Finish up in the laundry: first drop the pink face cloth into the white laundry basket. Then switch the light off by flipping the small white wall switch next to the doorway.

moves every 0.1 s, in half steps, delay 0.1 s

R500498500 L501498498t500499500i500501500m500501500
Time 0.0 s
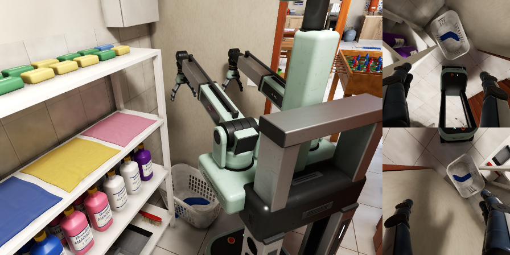C529 R562638622500600500407500464126t500425646i512574647m488574647e571582599 L483634592500600500593500536126t500575645i512426647m488426647e491579569

L509500489t500488500i500512500m500512500
L521502471502500501500i500512500m500512500
L531504442t500489500i500511500m500511500
R501498498 L533508413503500502500t500493500i500511500m500511500
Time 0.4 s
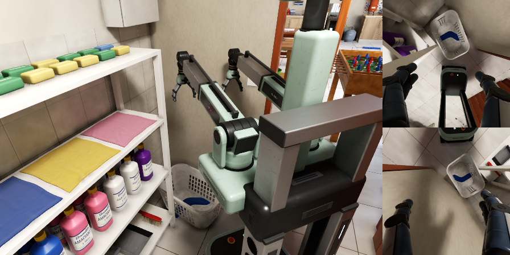C529 R562638622500600500407500464126t500425646i512574647m488574647e571582599 L485634589500600500593500536110t500564646i512437647m488437647e493579567

L520510389503500502500t500494500i500511500m500511500
L502512372503500502500t500495500i500511500m500511500
L480512362503500502500t500494500i500511500m500511500
L465512360503500502500t500493500i500504500m500504500
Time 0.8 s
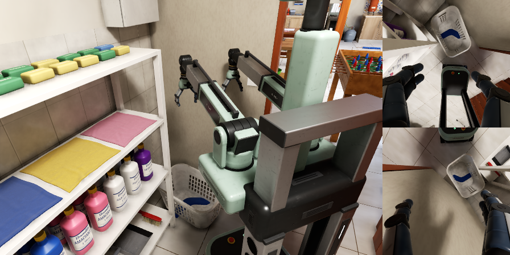C529 R562638622500600500407500464126t500425646i512574647m488574647e571582599 L487636572499600503593500536090t500557646i512450647m488450647e497581551

L450512361503500502500t500492500i500504500m500504500
L440512367t500491500
L427512373502500501500t500499500i500504500m500504500
L416510381t500488499i500514499m500514499
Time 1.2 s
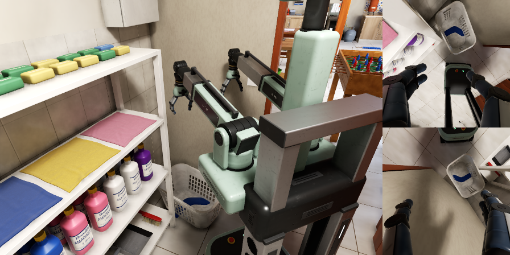C529 R562638622500600500407500464126t500425646i512574647m488574647e571582599 L479638550498600505593500536076t500547646i512455647m488455647e493584529

L401510395t500498500i500501500m500501500
L388512413t500490499i500506499m500506499
L374512438t500503500i500494500m500494500
L364512459497502501500
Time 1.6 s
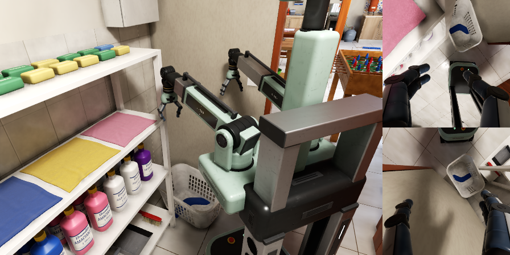C529 R562638621500600500407500464126t500425646i512574647m488574647e571582599 L463640534498600506593500536062t500541646i512462646m488462646e482586513

L357512480
L353512495496500500500
L352512505496500500500
L353512511496500500500
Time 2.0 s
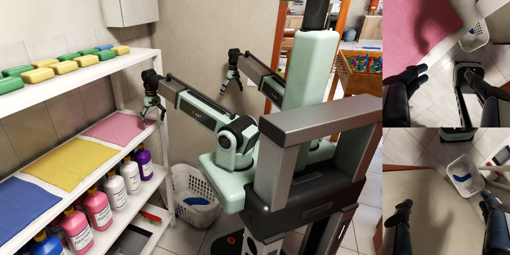C529 R562638622500600500407500464126t500425646i512574647m488574647e571582599 L441642531499600504594500535071t500545646i512457647m488457647e463587512

L353510515496500500500
L354510518496500500500
L365510519
L379508518497500501500
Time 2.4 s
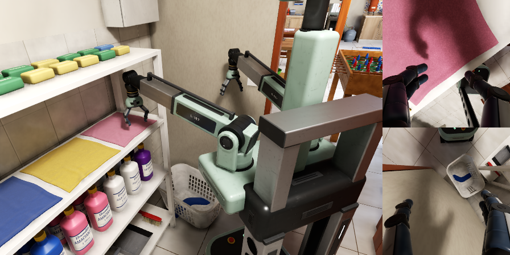C529 R562638622500600500407500464126t500425646i512574647m488574647e571582599 L417644533500600502594500535071t500545646i512457647m488457647e440588517

L404506514497500501500
L428504509
L453502505
L475500504500500500500
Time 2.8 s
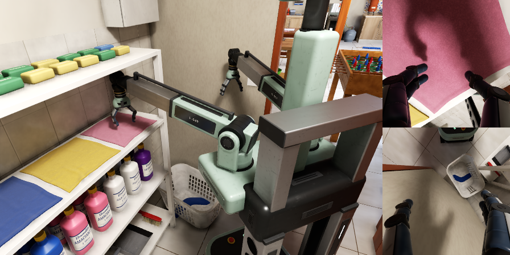C529 R562638622500600500407500464126t500425646i512574647m488574647e571582599 L402646536500600500594500535071t500545646i512457647m488457647e424588522

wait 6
L503496499
hold
hold
hold
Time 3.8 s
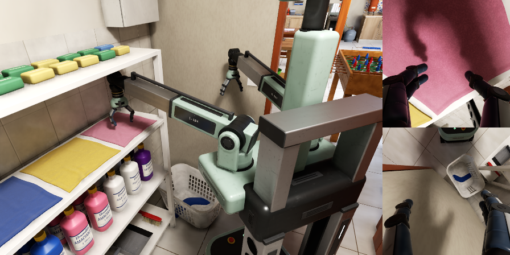C529 R562638622500600500407500464126t500425646i512574647m488574647e571582599 L400646536500600500594500535071t500545646i512457647m488457647e421589522

L502516501
L502534501
L500546500
L500544500
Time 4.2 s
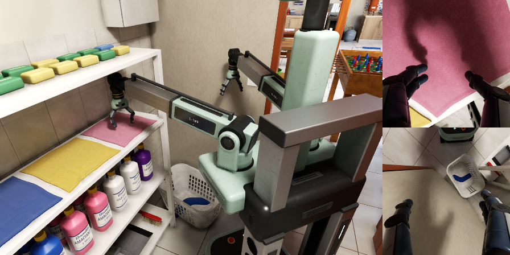C529 R562638622500600500407500464126t500425646i512574647m488574647e571582599 L400649536500600500594500535071t500545646i512457647m488457647e421590522

L501532498
L501520498
L501512498
hold
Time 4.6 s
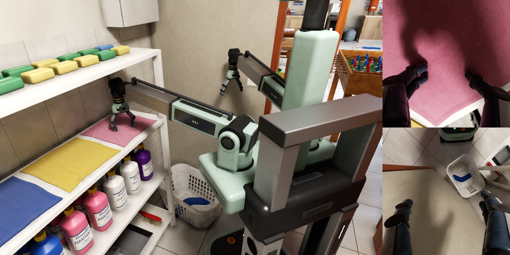C529 R562638622500600500407500464126t500425646i512574647m488574647e571582599 L400654536500600500594500535071t500545646i512457647m488456647e421595522

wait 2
Lt500495500i500505500m500505500
hold
Li500505500m500505500
Lt500495500i500505500m500505500
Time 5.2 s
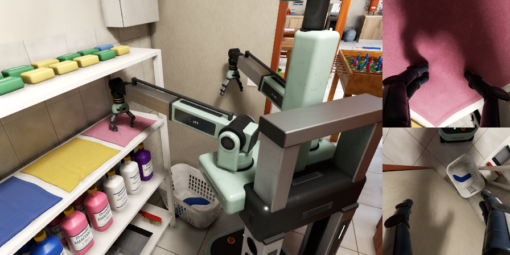C529 R562638621500600500407500464126t500425646i512574647m488574647e571583599 L400654536500600500594500535064t500541646i512460646m488460646e421596522

L502504501t500495500i500505500m500505500
Lt500495500i500505500m500505500
Lt500495500i500505500m500505500
Lt500495499i500505500m500505500
Lt500495500
Lt500495500i500500501m500500501
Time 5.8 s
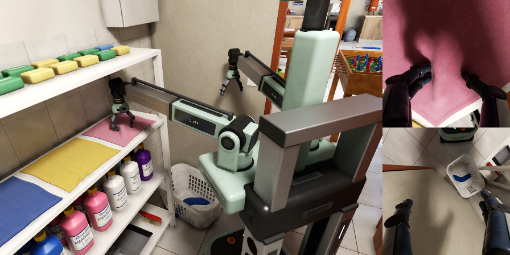C529 R562638621500600500407500464126t500425646i512574647m488574647e571582599 L400654536500600500594500535055t500537645i512464646m488464646e421596522

Lt500495500i500499500
Lt500495500m500499500
Lt500495500
Lt500495500
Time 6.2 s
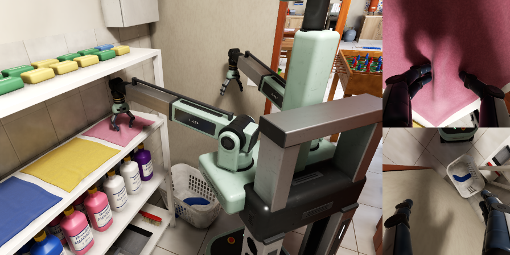C529 R562638621500600500407500464126t500425646i512574647m488574647e571582599 L400654536500600500594500535051t500532645i512464646m488464646e421596522

Lt500495500
Lt500495500
Lt500495500
Lt500495500
Lt500495500
Lt500495500
Lt500495500
Lt500495500
Lt500495500
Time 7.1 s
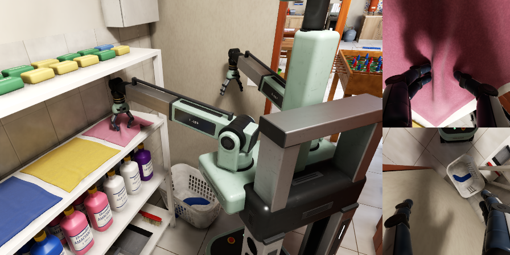C529 R562638621500600500407500464126t500425646i512574647m488574647e571582599 L400654536500600500594500535041t500521645i512464646m488464646e421596522

Lt500495500
Lt500495500
Lt500495500
Lt500495500
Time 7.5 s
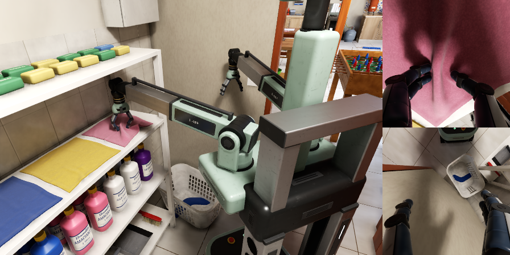C529 R562638621500600500407500464126t500425646i512574647m488574647e571582599 L400654536500600500594500535035t500516645i512464646m488464646e421596522

Lt500495500
Lt500495500
Lt500495500
Lt500495500
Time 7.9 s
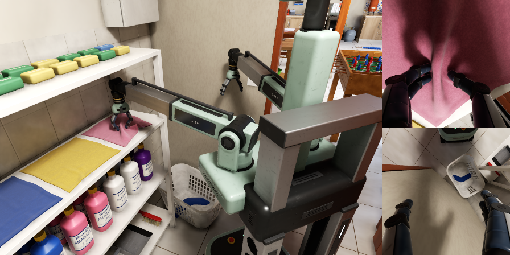C529 R562638621500600500407500464126t500425646i512574647m488574647e571582599 L400654536500600500594500535030t500510645i512464646m488464646e421596522

Lt500495500
Lt500496500
Lt500496500
Lt500496500
Lt500490495i500509499m500509499
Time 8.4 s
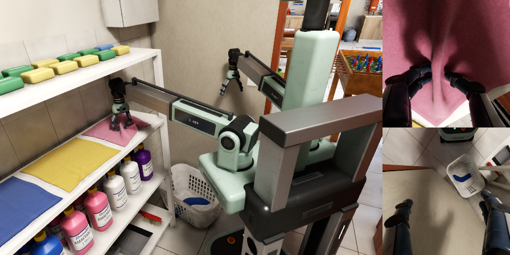C529 R562638621500600500407500464126t500425646i512574647m488574647e571582599 L400654536500600500594500535024t500504645i512464646m488464646e421596522

Lt500481488i500519497m500519497
Lt500475481i500527493m500527493
Lt500481486i500522494m500522494
L503500499t500484489i500518495m500518495
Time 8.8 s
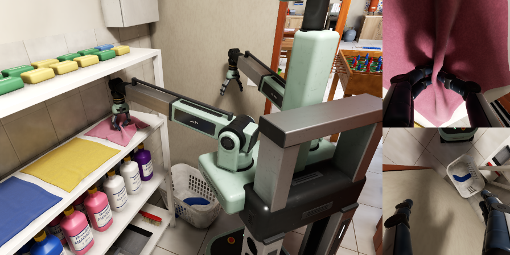C529 R562638621500600500407500464126t500425646i512574647m488574647e571582599 L400654536500600500594500535000t500491638i512475644m488475644e421596522

Li500518495m500518495
Lt500484489i500520495m500520495
hold
hold
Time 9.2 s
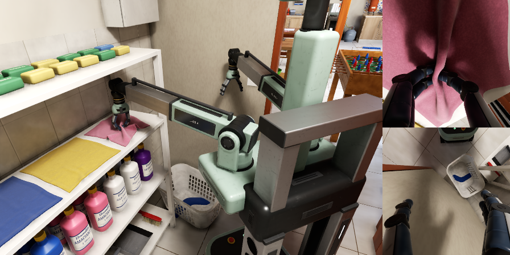C529 R562638621500600500407500464126t500425646i512574647m488574647e571582599 L400654536500600500594500535000t500492641i512477645m488477645e421596522

Li500519494m500519494
Rt500505500i500495500m500495500 L502494501
L502484501t500482486
Rt500504500i500496500m500496500 L503472499
Rt500504500i500496500m500496500 L507462495
Ri500496500m500496500 L515458490
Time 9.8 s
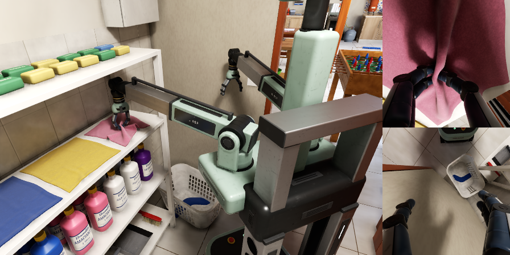C529 R562638622500600500407500464121t500430646i512568647m488568647e571582599 L400652536500600500594500535000t500491641i512476645m488476645e421593522

Rt500503500i500496500m500496500 L526458483
Rt500503500i500496500m500496500 L540464482
Ri500496500m500496500 L562476485502500501500i500519493m500519493
Rt500503499i500497499m500497499 L585484489504502500500
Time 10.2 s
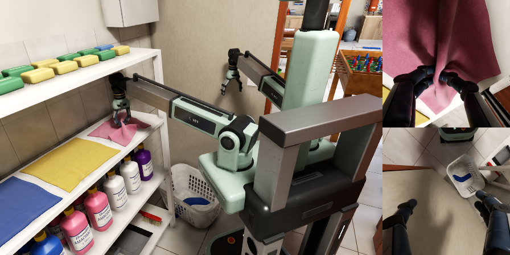C529 R562638622500600500407500464112t500434646i512563647m488563647e571582599 L403647534500600500594500535000t500492641i512477645m488477645e424589520

Rt500503499i500497499m500497499 L609490491508502502500
Rt500503500i500496500m500496500 L628492490508502502500
Rt500503500i500495500m500495500 L639498490510502503500m500520493
Rt500504500i500495500m500495500 L645502493511502501500i500520493
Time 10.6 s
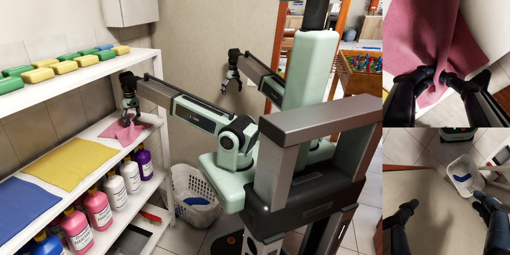C529 R562638622500600500407500464104t500438645i512559646m488559646e571582599 L419645533499600504594500534000t500492641i512477645m488477645e439588516

Rt500504500i500495500m500495500 L645510495511502501500
Rt500504500i500495500m500495500 L644518502511502501500
Rt500503500i500495500m500495500 L643530508509502500500
Rt500504500i500495500m500495500 L637542518509504500500
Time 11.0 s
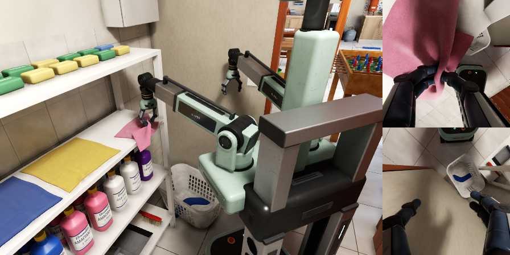C529 R562638622500600500407500464092t500443645i512552647m488552647e571582599 L444647532497599510594500533000t500493641i512477645m488478645e467592509

Rt500504500i500495500m500495500 L632554527509504500500
R500490496503502499500t500504500i500495500m500495500 L623566535511504501500
R502476485508504498500t500504500i500495500m500495500 L613578544511502501500
R504458477515508497500t500504500i500495500m500495500 L601588549511502501500
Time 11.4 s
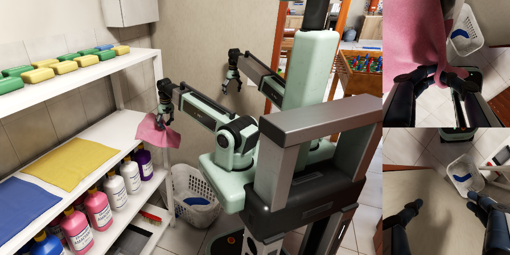C529 R562638621500600500406500465083t500447645i512547646m488547646e571582599 L462654536496599514595499531000t500492641i512477646m488477645e481598509

R510440471523512497500t500504500i500495500m500495500 L591596554508502502500
R515426469528516495500t500504500i500495500m500495500 L579604559508504502500
R520414472532518496500t500504500i500495500m500495500 L567610564508504502500
R525408477535518495500t500504500i500495500m500495500 L557614565509504500500
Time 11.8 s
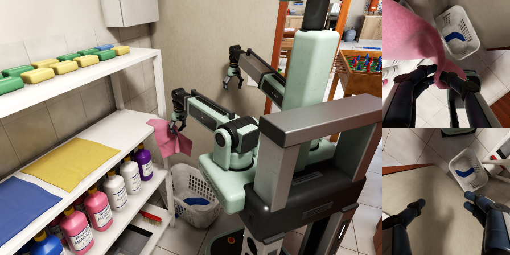C529 R563630618502599511405505470073t500451645i512541646m488541646e571576589 L477669544495598519595499530000t500492641i512477645m488478645e494610512

R528404484537518496500t500504500i500495500m500495500 L549616567509502500500
R530404487536518497500t500505500i500495500m500495500 L542618568508502502500
R531402490538518498500t500505500i500495500m500495500 L537620569508502502500
R532402493538518498500t500505500i500495500m500495500 L532622569508502502500
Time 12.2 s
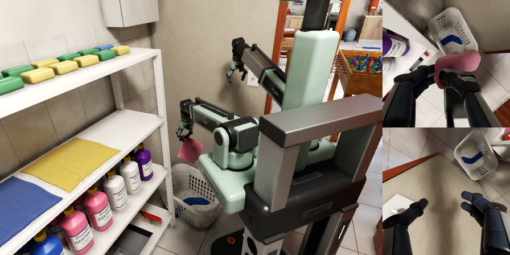C529 R568615615506595529402512482062t500456645i512536646m488536646e573566576 L486688555494597523596499529000t500492641i512477645m488477645e501625519

R532402496538516498500t500505500i500495500m500495500 L528624569508502502500
R534404497538516498500t500505500i500495500m500495500 L527624570508502502500
R536404497538516501500t500505500i500495500m500495500 L525624569
R536404497540516502500t500505500i500495500m500495500 L525624569506502501500
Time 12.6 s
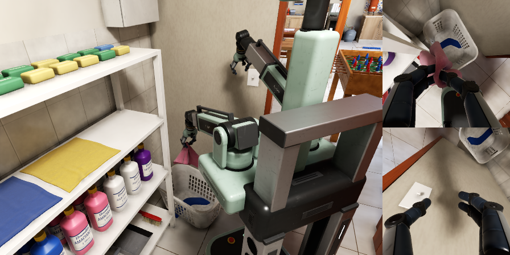C529 R573600615510587547401515493051t500462645i512530647m488530647e576558566 L490708566493596526596499528000t500492641i512477645m488478645e504641528

R536404497540514502500t500505500i500495500m500495500 L525624569506502501500
R535404499540514502500t500505500i500495500m500495500 L525624569508502502500
R535404499539514504500t500505500i500495500m500495500 L525624569508502502500
R535404499539514504500t500505500i500495500m500495500 L525624569508502502500
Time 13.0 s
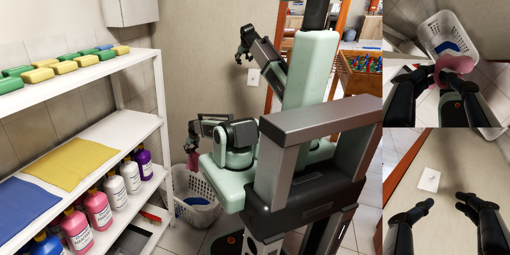C529 R578585615514575564401514505039t500468645i512524647m488524647e579552557 L494728578493595529596499527000t500492641i512477645m488477645e506659538

R535404499539512504500t500505500i500495500m500495500 L524624567508502502500
R537402503541512505500t500505500i500495500m500495500 L522626566508502502500
R538402506540510507500t500505500i500495500m500495500 L520628562507502504500
R538410510538510506500t500505500i500495500m500495500 L516622557505502503500
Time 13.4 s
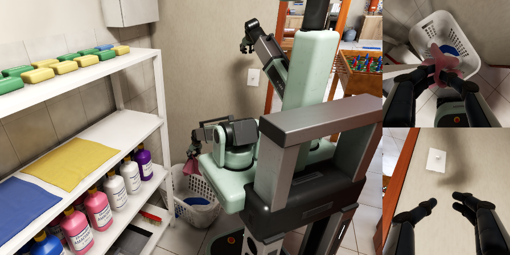C529 R585567616517559579402508515026t500475645i512518647m488518647e583546549 L498750590492594533597499526000t500492641i512478645m488478645e509682550

R536420514534508505500t500505500i500495500m500495500 L512610551505502503500
R532434516529506505500t500505500i500495500m500495500 L508590539506502501500
R526448515523504504500t500505500i500495500m500495500 L505568528
R519464511t500505500i500495500m500495500 L503544518
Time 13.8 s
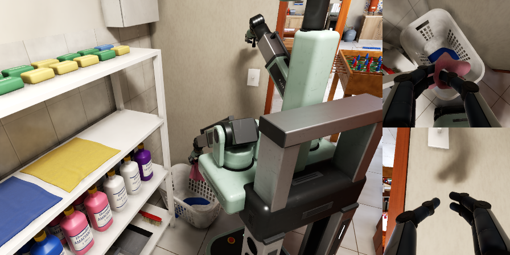C529 R590556618519546587402503520016t500480645i512513647m488513647e586544547 L500766597491593536597500525000t500492641i512477645m488477645e511695556

R510480506509502500500t500505500i500495500m500495500 L503524511
Rt500505500i500495500m500495500
Rt500505500i500495500m500495500
Rt500505500
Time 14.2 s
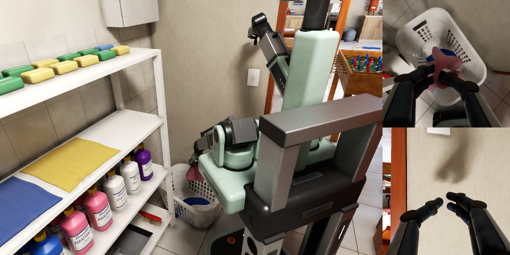C529 R592551619520540590402500521004t500486645i512507647m488507647e588543547 L500772600491593537597500524000t500492641i512477645m488478645e511700558

Rt500505500
Rt500505500
Rt500503499i500497499m500497499
Rt500512494i500490495m500490495 L498498499
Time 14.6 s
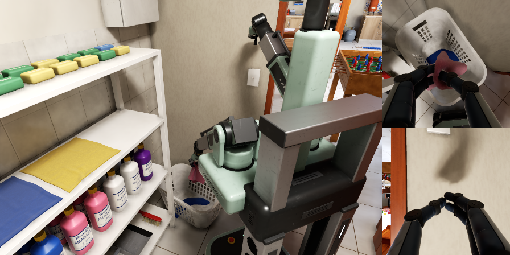C529 R592551619520540590402500521000t500492646i512504647m488504647e588543547 L501772600491593537597500524000t500492641i512477645m488477645e511700558

Rt500519489i500484492m500484492
Rt500524485i500481489m500481489
Rt500516490i500487493m500487493
Rt500508495i500493496m500493496
